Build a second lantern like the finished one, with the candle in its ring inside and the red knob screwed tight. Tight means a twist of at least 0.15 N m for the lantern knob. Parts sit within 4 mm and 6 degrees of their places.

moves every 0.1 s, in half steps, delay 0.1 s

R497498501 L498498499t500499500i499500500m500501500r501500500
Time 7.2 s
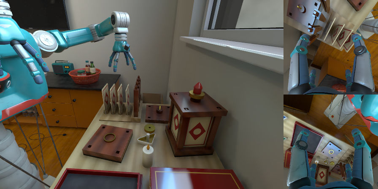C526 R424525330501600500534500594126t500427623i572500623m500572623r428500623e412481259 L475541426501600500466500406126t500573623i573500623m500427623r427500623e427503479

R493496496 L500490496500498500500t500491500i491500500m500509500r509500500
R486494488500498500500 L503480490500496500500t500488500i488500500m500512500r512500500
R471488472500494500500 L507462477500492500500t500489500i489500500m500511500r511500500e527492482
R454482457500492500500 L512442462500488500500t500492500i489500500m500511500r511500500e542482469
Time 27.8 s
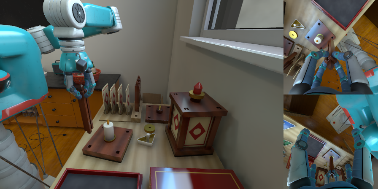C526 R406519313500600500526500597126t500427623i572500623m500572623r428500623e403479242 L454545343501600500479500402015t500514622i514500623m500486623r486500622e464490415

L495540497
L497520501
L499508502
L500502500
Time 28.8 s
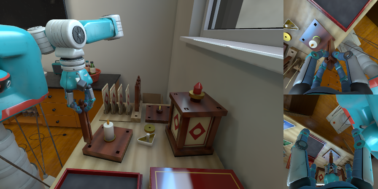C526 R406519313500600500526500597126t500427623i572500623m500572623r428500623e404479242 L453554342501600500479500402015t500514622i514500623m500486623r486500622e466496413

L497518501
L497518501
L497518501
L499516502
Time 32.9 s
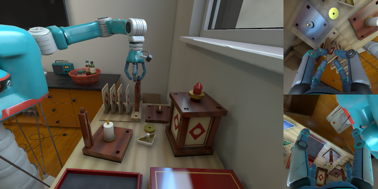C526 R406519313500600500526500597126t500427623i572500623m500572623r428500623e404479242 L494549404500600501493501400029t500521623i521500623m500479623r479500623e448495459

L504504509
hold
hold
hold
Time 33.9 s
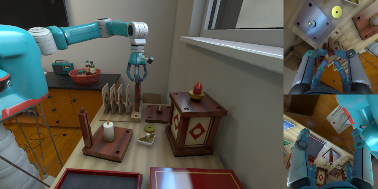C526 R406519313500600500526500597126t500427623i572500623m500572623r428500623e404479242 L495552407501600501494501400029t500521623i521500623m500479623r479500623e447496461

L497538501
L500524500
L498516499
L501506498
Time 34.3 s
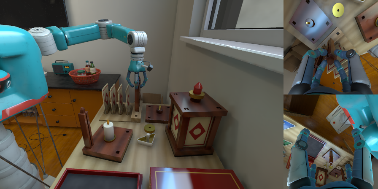C526 R406519313500600500526500597126t500427623i572500623m500572623r428500623e404479242 L495560407501600500495500400029t500521623i521500623m500479623r479500623e447498461

L501502498
hold
hold
Lt500495500i496500500m500504500r504500500
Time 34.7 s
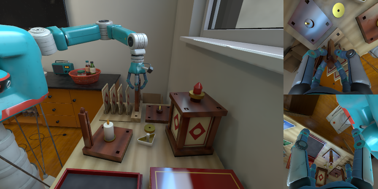C526 R406519313500600500526500597126t500427623i572500623m500572623r428500623e404479242 L495562407501600500495500400029t500521623i521500623m500479623r479500623e448499461

Li495500500m500505500r505500500
Lt500495500i495500500m500505500r505500500
Lt500495500i495500500m500505500r505500500
Lt500495500i495500500m500505500r505500500
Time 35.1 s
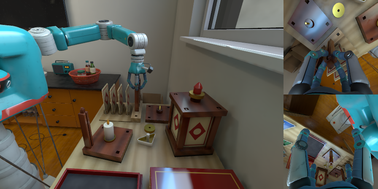C526 R406519313500600500526500597126t500427623i572500623m500572623r428500623e404479242 L495562407501600500495500400020t500516623i517500623m500483623r483500623e448499461

Lt500495497i493500496m500508496r507500496
Lt500487492i480500488m500520488r520500488
Lt500479486i471500479m500530479r529500479
Lt500478485i469500477m500531477r531500477
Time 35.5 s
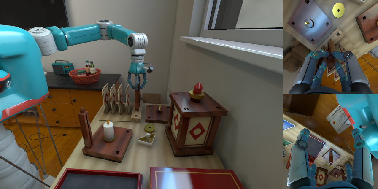C526 R406519313500600500526500597126t500427623i572500623m500572623r428500623e404479242 L495562407501600500495500400016t500515623i515500623m500485623r485500623e448499461

L498496499i470500479m500530478r530500478
Li471500479
Lt500479486
hold
L497494501
L497484501
L498470499
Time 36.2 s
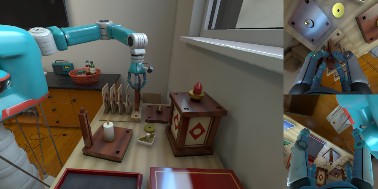C526 R406519313500600500526500597126t500427623i572500623m500572623r428500623e404479242 L495561407501600500495500400015t500514622i514500622m500485622r485500622e448498461

L499456497
L497448492500496500500
L494462472500482500500
L489480450500470500500
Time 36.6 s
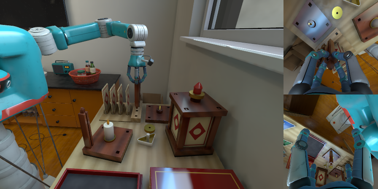C526 R406519313500600500526500597126t500427623i572500623m500572623r428500623e404479242 L495552405501600500498500400015t500514622i514500622m500485622r485500622e447496460

L486492442500466500500
L486494439500466500500
L486496439500466500500
L486496439500464500500
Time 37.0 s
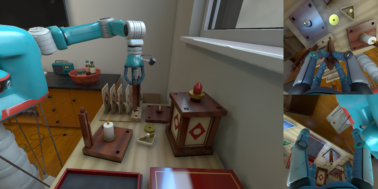C526 R406519313500600500526500597126t500427623i572500623m500572623r428500623e404479242 L492551392501600500524500403015t500514622i514500622m500485622r485500622e452496454

L486496439500464500500
L486498439500464500500
L486498442500464500500e520496459
L486498442500464500500e520496456
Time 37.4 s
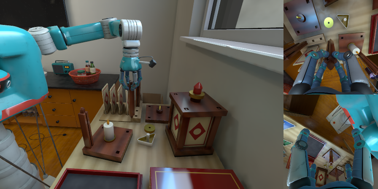C526 R406519313500600500526500597126t500427623i572500623m500572623r428500623e404479242 L489551379501600500549500413015t500514622i514500622m500485622r485500622e458496445

L486498439500464500500e519496453
L486498439500464500500
L486496439498464499500
L486498439498464499500
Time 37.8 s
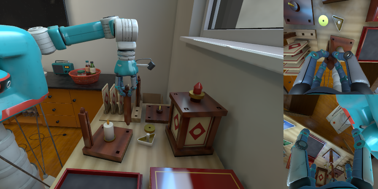C526 R406519313500600500526500597126t500427623i572500623m500572623r428500623e404479242 L487551365500600500571500429015t500514622i514500622m500485622r485500622e462495435

L486498439500464500500
L487498440500466500500
L486498442500466500500
L486498442501464498500
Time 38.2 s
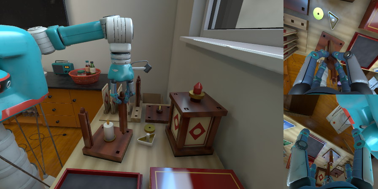C526 R406519313500600500526500597126t500427623i572500623m500572623r428500623e404479242 L484552352500600500587500451015t500514622i514500622m500485622r485500622e465495423

L486498442501464498500
L486498446500468500500
L488502461500476500500
L492504476498486499500
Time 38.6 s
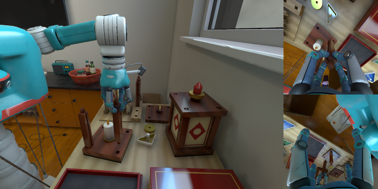C526 R406519313500600500526500597126t500427623i572500623m500572623r428500623e404479242 L481552339500600500597500474015t500514622i514500622m500485622r486500622e466495411

L496506489498494499500
L499506497500498500500
hold
hold
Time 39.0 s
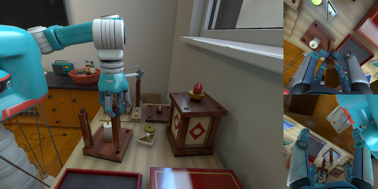C526 R406519313500600500526500597126t500427623i572500623m500572623r428500623e404479242 L481554337500600500598500479015t500514622i514500622m500485622r486500622e466496408

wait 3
L496504498498500499500
L494512495
L495518497497500501500
L498520499
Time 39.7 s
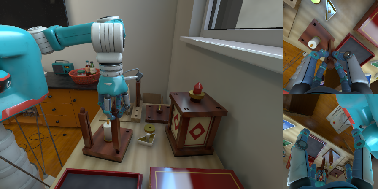C526 R406519313500600500526500597126t500427623i572500623m500572623r428500623e404479242 L480556336501600499598499479015t500514622i514500622m500485622r486500622e466497408

L499518502
L497516501
L497512501
L498508499
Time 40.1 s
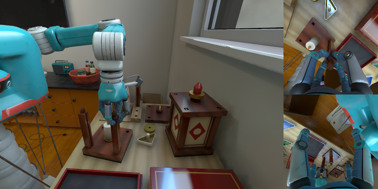C526 R406519313500600500526500597126t500427623i572500623m500572623r428500623e404479242 L480561336500600498598499479015t500514622i514500622m500485622r486500622e467500408

hold
L499498502
hold
hold
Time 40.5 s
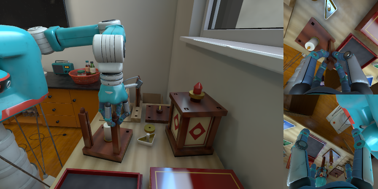C526 R406519313500600500526500597126t500427623i572500623m500572623r428500623e404479242 L480562336500600498598499479015t500514622i514500622m500485622r486500622e467501408

Lt500484490i477500486m499524485r524500485
Lt500494497i492500496m500509496r509500496
Lt500501500i501500500m500499500r499500500
Lt500502500i502500500m500498500r498500500
Lt500503500i503500500m500497500r497500500
Lt500504500i503500500m500496500r497500500
Lt500506500i506500500m500494500r494500500
L498498499r495500500
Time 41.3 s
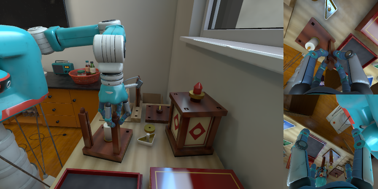C526 R406519313500600500526500597126t500427623i572500623m500572623r428500623e404479242 L480562336500600498598500479023t500518623i518500623m500482623r482500623e467501408

hold
hold
hold
hold
L497482501
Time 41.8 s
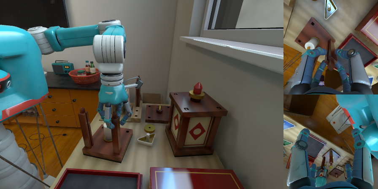C526 R406519313500600500526500597126t500427623i572500623m500572623r428500623e404479242 L480562336500600498598500479033t500523623i523500623m500477623r477500623e467501408

L499464502t500498500i498500500m500502500r502500500
L499438502t500497499i495500498m500505498r505500498
L500420509t500499500i499500500m500502500r502500500
L505432543501498498500t500497499i495500499m500505498r505500498
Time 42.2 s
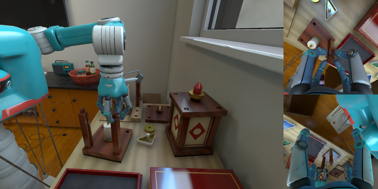C526 R406519313500600500526500597126t500427623i572500623m500572623r428500623e404479242 L480555336500600498598499479030t500521623i521500622m500478623r479500623e466497408

L514456580501494498500t500500501i501500501m500499501r499500501
L517480600502494501500t500498499i497500499m500504499r503500499
L517492605501494503500t500501501i502500501m500498501r498500501
L516498602500494500500m500498501r498500501e478496590
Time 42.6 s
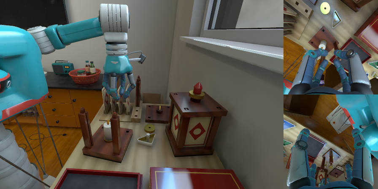C526 R406519314500600500526500597126t500427623i572500623m500572623r428500623e404479242 L483545351501600499598499482026t500520623i519500622m500481622r481500622e464492422

L517500605500494500500e473496587
L517502605502494501500e469498581
L518504603e464498576
L516506602500496500500
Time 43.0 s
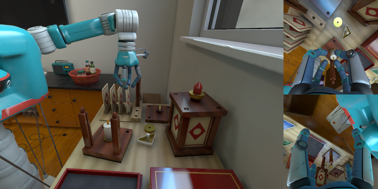C526 R406519313500600500526500597126t500427623i572500623m500572623r428500623e404479242 L488545374501600499599499487028t500521623i521500623m500479623r479500623e458491441

L518506603500494500500
L518504603500494500500
L518504603502494501500
L517506600503494499500
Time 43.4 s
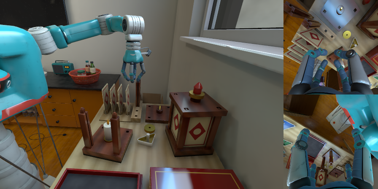C526 R406519313500600500526500597126t500427623i572500623m500572623r428500623e404479242 L492547397501600499600499490028t500521623i521500623m500479623r479500623e449492456

L516504593501494498500
L513502573
L507502548500498500500
L504504524
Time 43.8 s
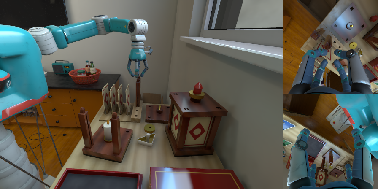C526 R406519313500600500526500597126t500427623i572500623m500572623r428500623e404479242 L496548417501600499600499494028t500521623i521500623m500479623r479500623e441492465

L500504509
L498502504
hold
hold
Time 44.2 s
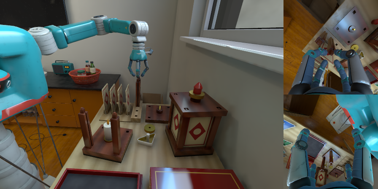C526 R406519313500600500526500597126t500427623i572500623m500572623r428500623e404479242 L496550420501600500600499495028t500521623i521500623m500479623r479500623e440493467

hold
hold
L497508496
L496520494
L496536494502502501500
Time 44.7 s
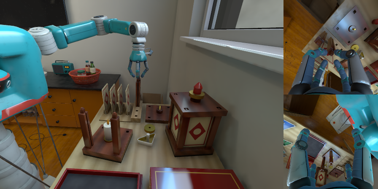C526 R406519313500600500526500597126t500427623i572500623m500572623r428500623e404479242 L496551419501600500600499495028t500521623i521500623m500479623r479500623e440493467

L496544496
L497538496
L498524499
L501514503
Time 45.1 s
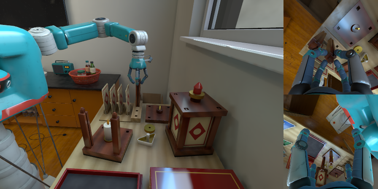C526 R406519313500600500526500597126t500427623i572500623m500572623r428500623e404479242 L496560419500600500600500494028t500521623i521500623m500479623r479500623e442496466

L503506504
L503502504
hold
hold
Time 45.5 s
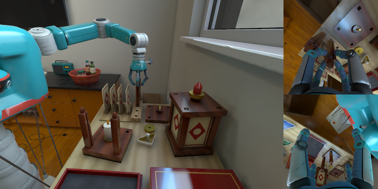C526 R406519313500600500526500597126t500427623i572500623m500572623r428500623e404479242 L496562419500600500600500494028t500521623i521500623m500479623r479500623e442496466

Lt500496500i497500500m500504500r504500500
Lt500495500i496500500m500505500
Lt500495500i496500500m500505500r505500500
Lt500495500i496500500m500505500r505500500
Lt500495500i495500500m500501500r505500500
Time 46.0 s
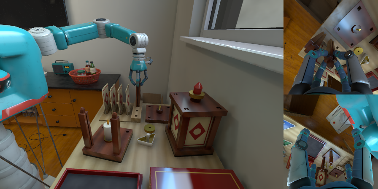C526 R406519313500600500526500597126t500427623i572500623m500572623r428500623e404479242 L496562419500600500600500494021t500517623i518500623m500483623r483500623e442496466

Lt500499500i499500500m500502500r501500500
Lt500491494i487500493m500514492r513500493
Lt500482489i476500485m500526484r524500484
Lt500477484i469500477m500533476r531500476
Lm500531478r530500478
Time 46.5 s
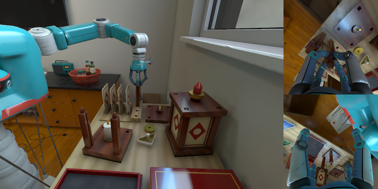C526 R406519313500600500526500597126t500427623i572500623m500572623r428500623e404479242 L496562419500600500600500494016t500514623i515500622m500485623r486500622e442496466

Lt500478486i471500479
hold
hold
L497482501
L498468499
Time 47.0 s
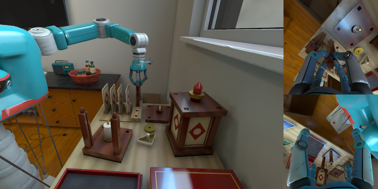C526 R406519313500600500526500597126t500427623i572500623m500572623r428500623e404479242 L496562419500600500600500494015t500514622i515500622m500485622r486500622e442496466

L499454497500502500500
L498450495500506500500
L495462482500518500500e504486491
L492480467500530500500e512490486
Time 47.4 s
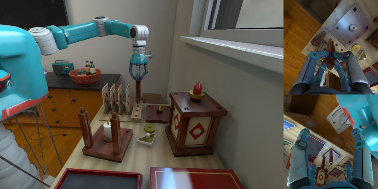C526 R406519313500600500526500597126t500427623i572500623m500572623r428500623e404479242 L496553418500600500599500490015t500514622i515500622m500485622r486500622e442494466

L491492460500534500500
L493494461500536500500
L491494460499536502500
L492496458497536501500
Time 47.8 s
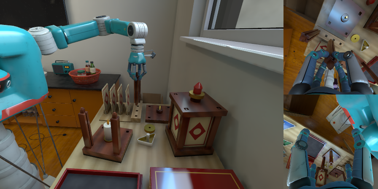C526 R406519313500600500526500597126t500427623i572500623m500572623r428500623e404479242 L495551410500600501593500464015t500514622i515500622m500485622r486500622e445493463

L492498458498536499500
L491498460500536500500
L493496461500536500500
L493496461500536500500
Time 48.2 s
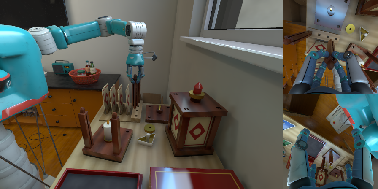C526 R406519313500600500526500597126t500427623i572500623m500572623r428500623e404479242 L493551400500600500580500440015t500514622i515500622m500485622r486500622e449494458

L490498462500536500500
L490498462500536500500
L491498460498536499500
L493498461498534499500
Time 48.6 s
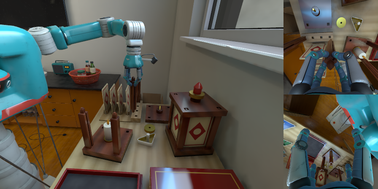C526 R406519313500600500526500597126t500427623i572500623m500572623r428500623e404479242 L491551392500600500560500420015t500514622i515500622m500485622r486500622e453495453

L491498460500534500500e516496472
L491498460500536500500
L491496460500536500500
L492498462500536500500
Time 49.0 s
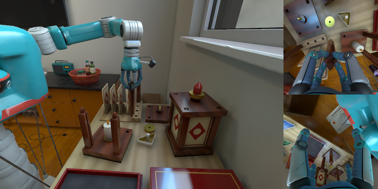C526 R406519313500600500526500597126t500427623i572500623m500572623r428500623e404479242 L490552382500600500536500407015t500514622i515500622m500485622r486500622e456495447

L493498461500536500500
L491498460498536499500
L491498460498536499500
L491498460500534500500
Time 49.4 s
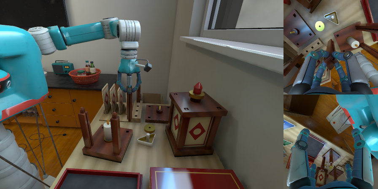C526 R406519313500600500526500597126t500427623i572500623m500572623r428500623e404479242 L488552374500600500509500400015t500514622i515500622m500485622r486500622e460496441

L492496462500534500500
L493498465500532500500
L494502472500526500500
L495504482500518500500
